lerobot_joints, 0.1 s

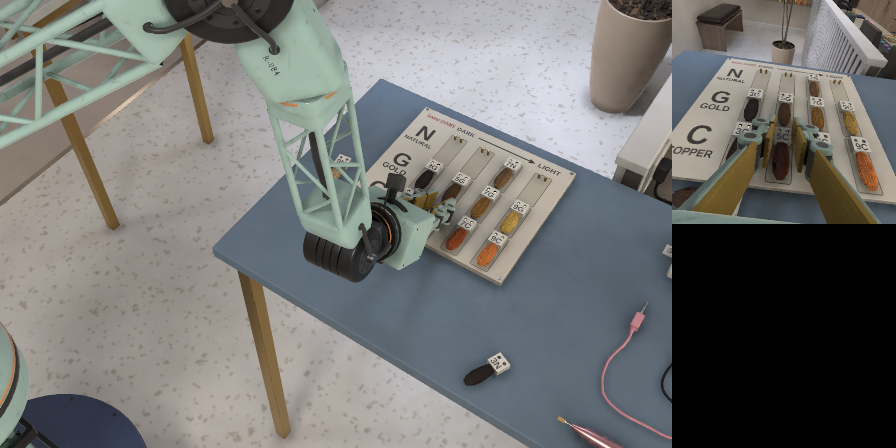R joints -43 60 114 -50 -52 6, 531 740 41, 0 83 -56, 100 -1 0, 25. Torso joints 228. Camera 914 -45 1082, -38 49 -78, 81 58 -3
{"j1.pos": -42.6, "j2.pos": 59.8, "j3.pos": 114.1, "j4.pos": -50.4, "j5.pos": -52.0, "j6.pos": 5.6, "grip.pos": 14, "t1.pos": 227.5}

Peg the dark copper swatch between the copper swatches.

{"j1.pos": -42.6, "j2.pos": 59.9, "j3.pos": 114.0, "j4.pos": -50.3, "j5.pos": -52.1, "j6.pos": 5.5, "grip.pos": 23, "t1.pos": 227.4}
